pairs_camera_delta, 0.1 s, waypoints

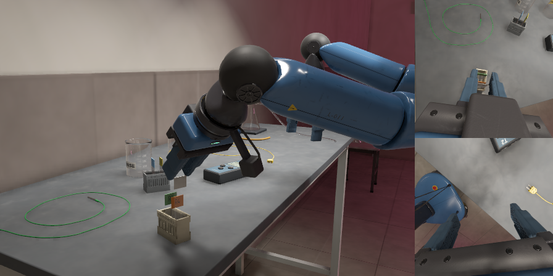R 260 -16 1027, -8 97 22, -42 -23 88, 94. L -48 50 637, -45 59 67, 77 -13 62, 25. Base. Camera 302, 0 -98 -19

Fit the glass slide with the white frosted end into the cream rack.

R: position x=+0 y=+0 z=+0 | L: position x=+0 y=+8 z=+1 rotation rx=-0.5 ry=+0.4 rz=+0.1 grip=-2 | base forward=+0 left=+0 turn_left=+0.0
